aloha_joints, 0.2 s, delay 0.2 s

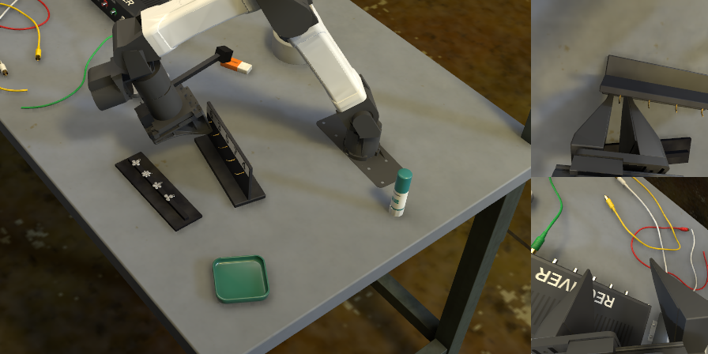R joints -27 -52 157 34 66 114, 301 -304 963, 72 9 -69, 54 -69 48, 75. L joints 25 32 86 82 84 17, 305 153 902, -34 5 -94, 13 99 1, 14. Camera 895 1149 1985, -41 -56 -72, -84 55 5
[0.435, 0.562, 1.498, 1.423, 1.470, 0.291, 0.18, -0.472, -0.916, 2.744, 0.593, 1.155, 1.981, 1.00]

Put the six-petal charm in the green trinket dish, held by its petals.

[0.451, 0.435, 1.607, 1.280, 1.516, 0.318, 0.17, -0.472, -0.916, 2.744, 0.593, 1.155, 1.981, 1.00]
